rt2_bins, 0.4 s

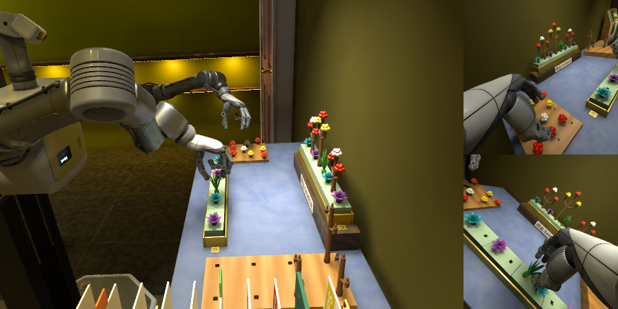R 568 -33 113, 8 1 -100, 97 21 8, 33, tips 15 26 134, 26 76 136, 6 76 135, -11 43 71. L 632 378 111, -9 -42 -90, -91 40 -9, 62, tips 12 -12 134, 25 -89 136, 7 -90 135, -11 -44 71. Base. Camera 640 -918 586, -2 91 -42, 100 0 -5

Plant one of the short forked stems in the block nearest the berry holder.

0 152 78 147 128 131 120 180 128 127 128 128 127 128 128 127 128 128 128 129 128 128 128 128 128 128 103 128 128 128 128 128 128 128 128 128 128 128 128 128 128 128
